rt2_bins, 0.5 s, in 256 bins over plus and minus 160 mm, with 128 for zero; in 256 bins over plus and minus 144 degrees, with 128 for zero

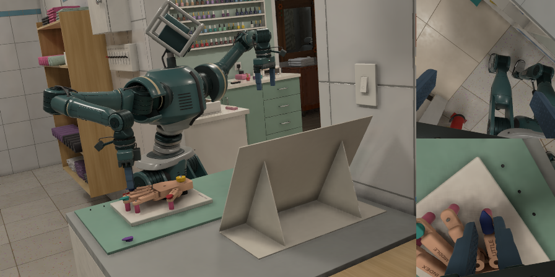R 221 -498 81, -1 -1 -100, -67 75 0, 20. L 307 281 278, 0 0 -100, 0 -100 0, 110. Base. Camera 1291 -1471 529, -59 78 -22, 81 58 -11

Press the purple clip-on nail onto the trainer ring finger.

0 182 68 141 128 128 133 209 128 128 128 128 128 128 0 128 128 128
